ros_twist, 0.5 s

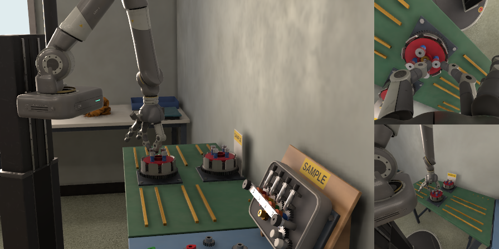R 335 209 124, 0 0 -100, -89 46 0, 18, tips 0 -23 176, 30 124 157, 0 18 179, -30 124 157. Base. Camera 1012 -1365 594, -31 93 -22, 95 32 -1

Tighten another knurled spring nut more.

twist: {linear: {x: 0.002, y: 0.000, z: 0.000}, angular: {x: 0.01, y: 0.01, z: -2.09}}
gripper: {position: 0.000}
thumb: {thumb_x: 0.000, thumb_y: 0.036, thumb_z: -0.016}
index: {index_x: 0.000, index_y: -0.027, index_z: 0.019}
middle: {middle_x: 0.000, middle_y: -0.046, middle_z: -0.023}
ring: {ring_x: 0.000, ring_y: -0.025, ring_z: 0.020}
cmd_vel: {linear: {x: 0.000, y: 0.000}, angular: {z: 0.000}}
